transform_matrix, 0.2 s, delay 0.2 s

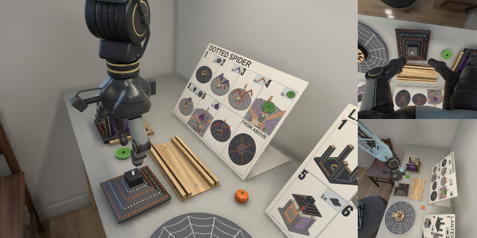R 600 16 139, 1 2 -100, 34 94 2, 54, tips 0 -39 176, 30 125 157, 0 38 178, -30 124 157. Base. Camera 316 -330 479, 69 51 -52, 61 -79 3
matrix: -0.941 0.338 0.011 0.600 0.338 0.941 0.019 0.016 -0.004 0.022 -1.000 0.139; gripper: 0.054; thumb: 0.000 -0.039 0.176; index: 0.030 0.125 0.157; middle: 0.000 0.038 0.178; ring: -0.030 0.124 0.157
base: 0.000 0.000 0.000

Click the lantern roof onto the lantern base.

matrix: -0.943 0.333 0.001 0.591 0.333 0.943 0.007 0.003 0.001 0.007 -1.000 0.123; ring: -0.030 0.125 0.157
